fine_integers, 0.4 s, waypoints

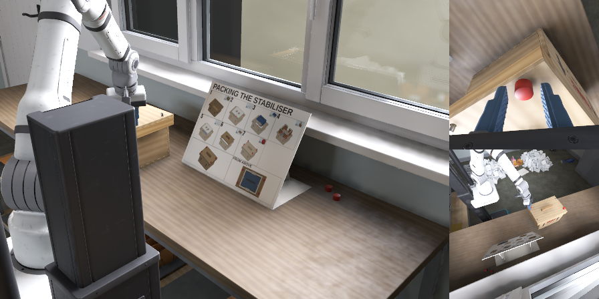R 415 -447 192, 26 -15 -96, 50 87 0, 38. Base. Camera -753 320 758, 63 -65 -44, -72 -70 1
41474,-44732,19186,7319,27546,-1141,3785,0,0,0

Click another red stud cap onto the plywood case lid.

41304,-44842,20672,7347,27552,-1107,3785,-1,0,0
